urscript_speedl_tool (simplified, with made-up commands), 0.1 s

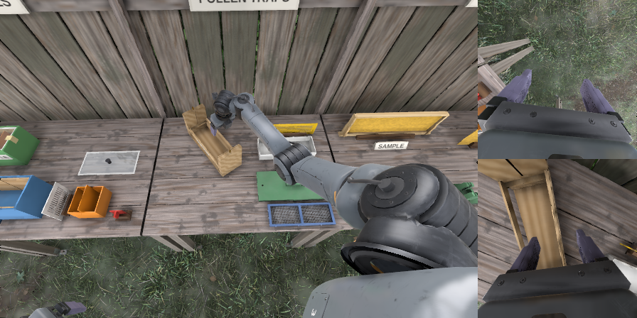R -81 765 622, -15 97 20, 80 0 60, 70. L -466 716 -94, 0 100 0, -51 0 -86, 94. Head -59 59. Camera 889, 0 86 51, 100 0 0

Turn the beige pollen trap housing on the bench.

right: speedl(in_tool([-0.022, 0.002, 0.059, 0.00, 0.00, 0.00]), a=5)
right: rq_move(163)
left: speedl(in_tool([0.000, 0.000, 0.000, 0.00, 0.00, 0.00]), a=5)
left: rq_move(0)
set_head([0.00, 0.00])
